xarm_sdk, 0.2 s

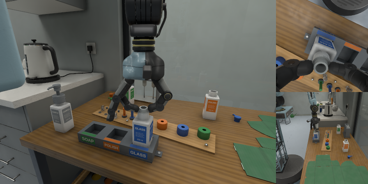R 493 -76 150, 1 0 -100, -34 94 0, 25, tips 0 -27 158, 30 95 176, 0 22 160, -30 95 177. Base. Camera 130 -193 339, 89 33 -32, 35 -94 0
arm.set_servo_cartesian([493.0, -76.2, 150.1, -179.8, 0.7, -160.1])
arm.set_gripper_position(141)
arm.move_thumb(0.0, -27.1, 158.3)
arm.move_index(30.3, 94.6, 176.3)
arm.move_middle(0.0, 21.5, 160.3)
arm.move_ring(-30.3, 94.9, 176.6)
base.move(0.0, 0.0, 0.0)

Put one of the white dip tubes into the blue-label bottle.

arm.set_servo_cartesian([492.8, -76.2, 149.4, -179.8, 0.7, -160.1])
arm.set_gripper_position(140)
arm.move_thumb(0.0, -28.1, 158.3)
arm.move_index(30.3, 95.1, 176.1)
arm.move_middle(0.0, 22.5, 160.3)
arm.move_ring(-30.3, 94.8, 176.6)
base.move(0.2, 0.0, 0.0)
